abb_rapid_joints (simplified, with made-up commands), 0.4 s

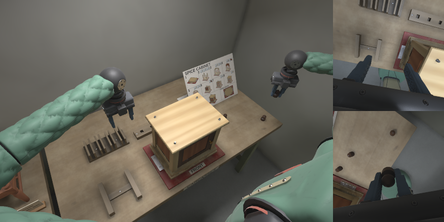R joints 87 98 -96 131 85 -83 -101, 474 -546 291, 0 1 -100, -72 -69 0, 27. L joints 100 56 -100 120 94 -86 -116, 658 240 371, -1 0 -100, 1 -100 0, 70. Torso joints 734. Base. Camera 128 362 998, 57 -36 -74, -53 -85 1
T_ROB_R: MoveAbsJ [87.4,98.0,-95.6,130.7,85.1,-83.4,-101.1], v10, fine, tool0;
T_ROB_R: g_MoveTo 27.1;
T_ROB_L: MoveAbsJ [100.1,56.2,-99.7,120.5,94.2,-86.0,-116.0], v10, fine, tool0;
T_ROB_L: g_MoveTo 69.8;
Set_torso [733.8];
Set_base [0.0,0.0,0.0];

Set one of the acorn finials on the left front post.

T_ROB_R: MoveAbsJ [90.9,94.0,-86.9,134.8,93.1,-93.1,-110.4], v300, fine, tool0;
T_ROB_R: g_MoveTo 0.0;
